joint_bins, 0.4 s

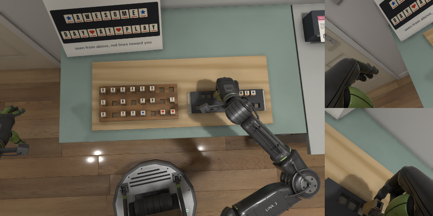R joints 81 76 -74 110 65 -72 46, 493 -378 87, 0 0 -100, 99 -17 0, 5, tips 15 31 124, 16 59 125, 6 44 63, -10 42 56, -22 41 51. L joints 95 63 -59 106 77 -96 38, 481 312 244, 0 0 -100, -100 0 0, 96, tips 15 12 123, 21 -106 124, 4 -106 125, -13 -107 122, -28 -104 102. Torso joints 291. Base. Camera 329 -125 1060, 15 -3 -99, -20 -98 -1

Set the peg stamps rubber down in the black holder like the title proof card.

127 128 127 128 127 130 129 0 128 128 128 128 128 128 128 128 128 128 128 128 128 128 128 128 128 128 128 128 128 128 255 128 128 128 128 128 128 128 128 128 128 128 128 128 128 128 128 128 128 128
